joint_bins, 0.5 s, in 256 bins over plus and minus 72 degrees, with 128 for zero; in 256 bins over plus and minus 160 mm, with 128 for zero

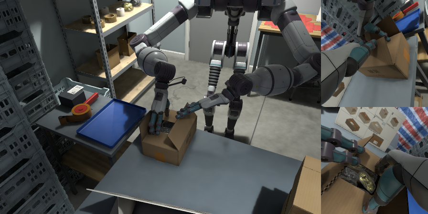R joints 76 45 -53 96 36 -73 48, 830 -260 117, 0 0 -100, 100 -9 0, 119, tips 22 -11 152, 30 129 154, 6 132 154. L joints 82 31 -67 95 61 -44 -7, 783 -66 120, 23 -16 -96, -44 86 -25, 42, tips 73 -128 92, 38 -183 112, 7 -197 116. Torso joints 451. Base. Camera 1673 35 913, -74 -26 -62, -29 96 -5

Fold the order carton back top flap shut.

128 128 128 129 128 128 128 249 127 128 128 128 128 128 127 127 128 124 125 125 123 124 134 128 40 128 128 128 127 132 132 127 133 133 128 128 128 128
